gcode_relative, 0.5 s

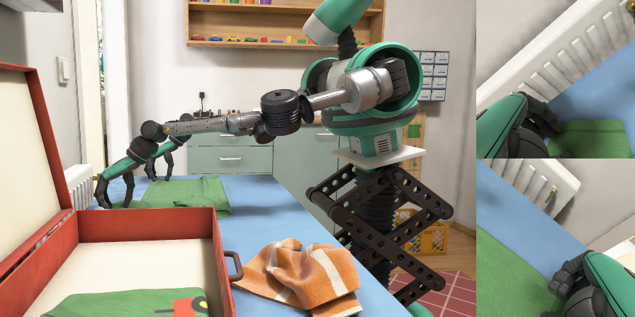R 689 -163 16, 0 0 -100, 100 1 0, 29, tips 15 25 124, 21 68 125, 4 69 125, -12 69 121, -28 70 109. L 778 148 16, 0 0 -100, -100 -1 0, 27, tips 15 -26 125, 21 -68 126, 4 -68 125, -12 -69 121, -28 -70 109. Base. Camera 578 1138 304, -12 -98 -17, -99 12 1

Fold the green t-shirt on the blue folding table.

T1 G91 G1 X-8.3 Y-0.2 Z0.1 A0.0 B0.0 C0.0 S15.2
T1 M100 (thumb) 0.0 5.0 -0.1
T1 M100 (index) 0.0 -7.2 0.2
T1 M100 (middle) 0.0 -6.3 0.0
T1 M100 (ring) 0.0 -6.5 0.0
T1 M100 (little) -0.2 -9.2 0.1
T2 G91 G1 X-7.6 Y-0.9 Z0.1 A0.0 B0.0 C0.0 S8.7
T2 M100 (thumb) 0.1 -8.0 0.2
T2 M100 (index) 0.0 8.4 0.2
T2 M100 (middle) 0.0 8.0 0.1
T2 M100 (ring) 0.0 6.5 0.0
T2 M100 (little) -0.2 8.2 0.1
